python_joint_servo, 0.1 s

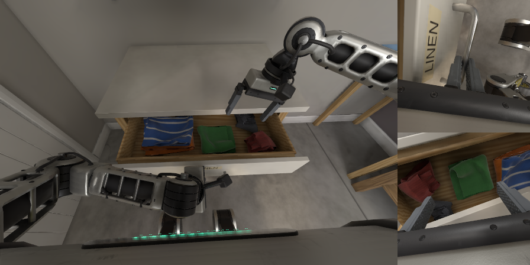R joints 73 53 -71 111 -85 88 -122, 401 -165 871, -6 27 -96, 2 96 27, 110. L joints 42 20 -97 127 15 -91 11, 249 -23 706, 37 -24 -90, -93 0 -38, 10. Torso joints 324. Base. Head -3 54. Camera 112 -4 1187, 58 -3 -81, -5 -100 0
right.servo_j([1.282, 0.921, -1.235, 1.941, -1.492, 1.530, -2.136])
right.gripper.move(0.110)
left.servo_j([0.729, 0.353, -1.689, 2.223, 0.262, -1.582, 0.189])
left.gripper.move(0.010)
torso.move(0.324)
base.move(0.000, 0.000, 0.000)
head.move(-0.051, 0.950)

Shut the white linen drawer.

right.servo_j([1.294, 0.940, -1.229, 1.941, -1.488, 1.553, -2.151])
left.servo_j([0.739, 0.359, -1.692, 2.213, 0.243, -1.564, 0.175])
left.gripper.move(0.000)
head.move(-0.052, 0.949)
